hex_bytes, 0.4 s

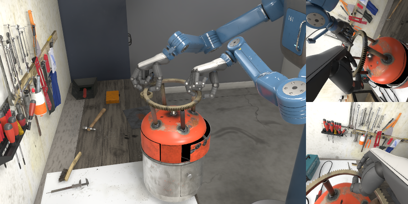R -52 631 1282, -16 92 -35, -96 -5 29, 17, tips 24 39 154, 25 93 156, 9 61 104, -14 58 88, -31 55 82. L 189 632 1203, -24 88 -42, 95 13 -27, 16, tips 25 -40 155, 25 -93 157, 9 -62 104, -14 -58 88, -31 -56 82. Camera 1218, -1 47 88, 100 3 0

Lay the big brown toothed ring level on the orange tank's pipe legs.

84E8356CA800800800D7D7FE7E07FF7FC8287FD8007FE80C8017FF8238008008007A37D76DD800800800D767EF82B7FF7F37CB80B80680080F80080082080D81681A
